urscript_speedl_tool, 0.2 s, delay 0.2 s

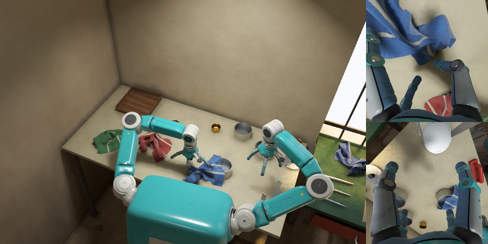R 377 1250 988, 0 100 0, -96 0 28, 126, tips 0 -73 123, 72 0 123, 0 72 123, -72 0 123. L 36 1392 1094, 0 100 -1, -25 -1 -97, 37, tips 0 25 123, 96 0 108, 0 -25 123, -96 0 108. Base. Camera 1460, 0 71 71, 100 0 0

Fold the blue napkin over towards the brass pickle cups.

speedl(in_tool([0.000, 0.000, 0.000, 0.00, 0.00, 0.00]), a=5) # right
rq_move(0) # right
set_thumb([0.000, 0.000, 0.000]) # right
set_index([0.000, 0.000, 0.000]) # right
set_middle([0.000, 0.000, 0.000]) # right
set_ring([0.000, 0.000, 0.000]) # right
speedl(in_tool([0.008, 0.001, 0.028, 0.00, 0.00, 0.00]), a=5) # left
rq_move(179) # left
set_thumb([0.000, 0.000, 0.000]) # left
set_index([0.000, 0.000, 0.000]) # left
set_middle([0.000, 0.000, 0.000]) # left
set_ring([0.000, 0.000, 0.000]) # left
set_base([0.000, 0.000, 0.00])
